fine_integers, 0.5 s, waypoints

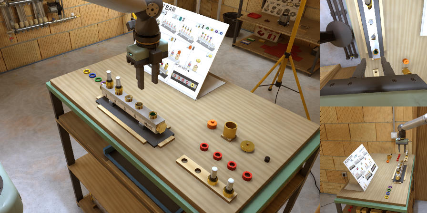R 554 -93 218, 0 0 -100, 100 -5 0, 40. Base. Camera 84 -653 668, 55 59 -59, 74 -67 2
55373,-9334,21829,-22796,-21582,-22,4046,0,0,0

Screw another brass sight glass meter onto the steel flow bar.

54976,-23569,18191,-11553,-29235,-24,4046,1,9,0
